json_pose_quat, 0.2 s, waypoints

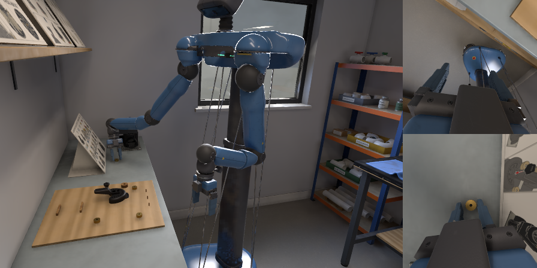R 354 -589 877, 6 40 -92, 99 -16 -1, 36. L 299 234 954, 0 0 -100, 0 -100 0, 94. Base. Camera 879 946 1541, -59 -75 -30, -80 60 4
{"right": {"position": [0.354, -0.589, 0.877], "rotation": [0.136, -0.745, -0.634, -0.155], "gripper": 0.036}, "left": {"position": [0.299, 0.234, 0.954], "rotation": [0.000, -1.000, -0.002, -0.002], "gripper": 0.094}, "base": [0.000, 0.000, 0.000]}

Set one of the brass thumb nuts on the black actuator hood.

{"right": {"position": [0.356, -0.589, 0.877], "rotation": [0.136, -0.745, -0.634, -0.156]}, "left": {"rotation": [0.001, -1.000, -0.002, -0.001]}}
